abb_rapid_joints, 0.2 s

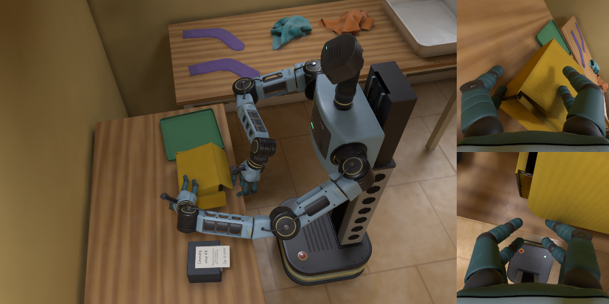R joints 79 9 -86 107 -125 92 -9, 423 79 67, 41 10 -91, 26 -97 0, 34, tips 19 -23 131, 19 27 132, -19 23 131, -19 -23 131. L joints 64 21 -43 48 -78 78 -112, 636 79 102, 8 -84 -53, -59 -47 65, 91, tips 18 54 131, 19 -54 131, -19 -53 131, -19 53 132. Torso joints 608. Base. Camera 521 911 1346, -5 -62 -78, -99 14 -5
T_ROB_R: MoveAbsJ [78.6,8.6,-86.0,106.9,-125.1,92.0,-9.1], vmax, fine, tool0;
T_ROB_R: g_MoveTo 33.8;
T_ROB_R: Set_thumb [18.7,-23.1,131.1];
T_ROB_R: Set_index [18.6,26.9,132.0];
T_ROB_R: Set_middle [-18.6,22.6,130.9];
T_ROB_R: Set_ring [-18.6,-23.3,131.2];
T_ROB_L: MoveAbsJ [63.9,21.0,-43.1,48.2,-78.0,77.9,-112.5], vmax, fine, tool0;
T_ROB_L: g_MoveTo 91.0;
T_ROB_L: Set_thumb [18.4,53.6,131.5];
T_ROB_L: Set_index [18.6,-53.6,131.4];
T_ROB_L: Set_middle [-18.6,-53.2,131.0];
T_ROB_L: Set_ring [-18.6,53.0,131.6];
Set_torso [608.1];
Set_base [0.0,0.0,0.0];

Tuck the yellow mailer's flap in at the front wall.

T_ROB_R: MoveAbsJ [81.2,8.5,-83.0,103.2,-121.9,92.0,-13.8], vmax, fine, tool0;
T_ROB_R: g_MoveTo 30.3;
T_ROB_R: Set_thumb [18.7,-23.8,130.7];
T_ROB_R: Set_index [18.6,23.4,132.0];
T_ROB_R: Set_middle [-18.6,23.3,130.5];
T_ROB_R: Set_ring [-18.6,-24.0,131.0];
T_ROB_L: MoveAbsJ [63.7,21.2,-43.1,48.7,-77.9,77.7,-111.5], vmax, fine, tool0;
T_ROB_L: Set_thumb [18.4,53.7,131.4];
T_ROB_L: Set_index [18.6,-54.1,131.1];
T_ROB_L: Set_middle [-18.6,-37.7,132.8];
Set_base [-0.2,0.2,0.0];
